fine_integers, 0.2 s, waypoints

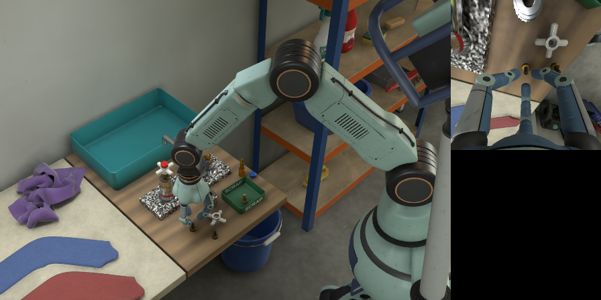R 497 26 57, 0 0 -100, -75 66 0, 23, tips 0 -19 146, 17 10 147, -17 10 146. Base. Camera 181 983 1226, 17 -72 -68, -97 -23 0
49707,2613,5656,-12937,28617,-15,2258,0,-1940,14633,1666,963,14658,-1670,954,14647,0,0,0

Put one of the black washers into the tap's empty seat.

49751,2736,3864,-12937,28619,-6,2238,0,-1923,14627,1727,1000,14667,-1733,959,14650,-15,-3,-2
